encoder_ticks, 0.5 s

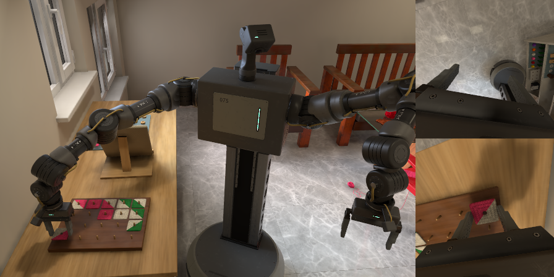R joints 88 29 -119 29 -72 25 71, 641 -494 61, 0 0 -100, 40 -92 0, 55. L joints -33 130 17 110 -56 23 135, 446 481 230, 0 0 -100, 0 -100 0, 110. Torso joints 715. Base. Camera 1224 287 947, -80 -31 -51, -36 93 1
3044,2379,696,2377,1226,2330,2853,55,1671,3532,2238,3305,1406,2309,3587,110,715,0,0,2048

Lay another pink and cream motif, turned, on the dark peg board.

3027,2367,683,2354,1241,2346,2852,40,1670,3532,2238,3304,1406,2309,3587,110,715,0,0,2048
